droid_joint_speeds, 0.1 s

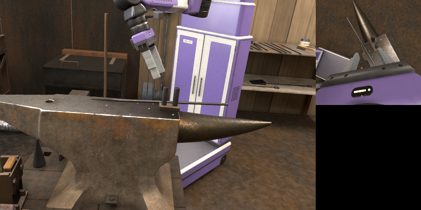R joints -80 81 88 91 -60 -110 51, 691 440 457, -25 39 -89, 85 52 0, 67. Torso joints 381. Camera 1385 1080 713, -69 -62 -37, -69 72 8

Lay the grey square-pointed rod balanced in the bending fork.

[0.14, 0.16, 0.08, -0.23, -0.37, -0.09, -0.58, 0.39, -0.056]
